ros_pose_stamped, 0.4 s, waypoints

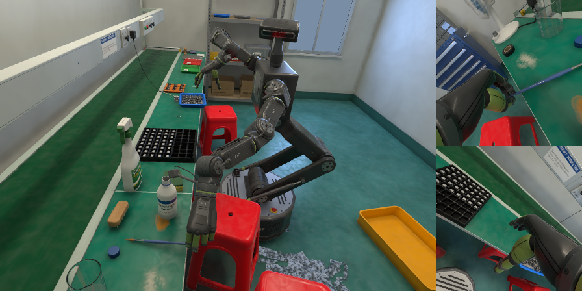R 359 26 208, 0 0 -100, 100 0 0, 96, tips 15 -12 123, 21 106 124, 4 106 125, -13 107 122, -28 104 102. L 380 864 30, 5 10 -99, -11 -99 -10, 0, tips 15 -40 124, 23 -54 125, 6 -53 125, -10 -41 61, -21 -40 55. Camera 357 1353 653, -5 -86 -52, -100 2 6
right_pose: {position: {x: 0.3589, y: 0.0264, z: 0.2085}, orientation: {x: 0.707, y: 0.707, z: -0.001, w: 0.000}}
right_gripper: {position: 0.0960}
right_thumb: {thumb_x: 0.0149, thumb_y: -0.0120, thumb_z: 0.1231}
right_index: {index_x: 0.0211, index_y: 0.1056, index_z: 0.1242}
right_middle: {middle_x: 0.0039, middle_y: 0.1063, middle_z: 0.1253}
right_ring: {ring_x: -0.0126, ring_y: 0.1067, ring_z: 0.1216}
right_little: {little_x: -0.0282, little_y: 0.1043, little_z: 0.1022}
left_pose: {position: {x: 0.3796, y: 0.8644, z: 0.0302}, orientation: {x: -0.997, y: 0.059, z: -0.023, w: 0.049}}
left_gripper: {position: 0.0000}
left_thumb: {thumb_x: 0.0152, thumb_y: -0.0396, thumb_z: 0.1235}
left_index: {index_x: 0.0234, index_y: -0.0538, index_z: 0.1252}
left_middle: {middle_x: 0.0063, middle_y: -0.0528, middle_z: 0.1249}
left_ring: {ring_x: -0.0098, ring_y: -0.0410, ring_z: 0.0610}
left_little: {little_x: -0.0213, little_y: -0.0403, little_z: 0.0549}

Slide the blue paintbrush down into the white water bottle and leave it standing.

right_pose: {position: {x: 0.3593, y: 0.0262, z: 0.2084}, orientation: {x: 0.707, y: 0.707, z: 0.000, w: 0.000}}
left_pose: {position: {x: 0.3812, y: 0.8639, z: 0.0474}, orientation: {x: -0.997, y: 0.061, z: 0.019, w: 0.051}}
left_thumb: {thumb_x: 0.0153, thumb_y: -0.0418, thumb_z: 0.1234}
left_index: {index_x: 0.0227, index_y: -0.0511, index_z: 0.1243}
left_middle: {middle_x: 0.0062, middle_y: -0.0514, middle_z: 0.1242}
left_ring: {ring_x: -0.0100, ring_y: -0.0403, ring_z: 0.0614}
left_little: {little_x: -0.0210, little_y: -0.0403, little_z: 0.0547}
